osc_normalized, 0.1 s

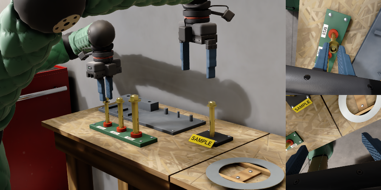R 620 -418 250, 0 0 -100, 0 -100 0, 110. L 516 -16 104, 0 0 -100, 95 31 0, 18. Camera -20 -1440 506, 41 87 -26, 90 -44 -5

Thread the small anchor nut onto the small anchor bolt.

[-0.002, -0.001, 0.000, 0.000, 0.000, 0.000, -1.00, 0.002, 0.000, 0.005, 0.000, 0.000, 0.000, 1.00]
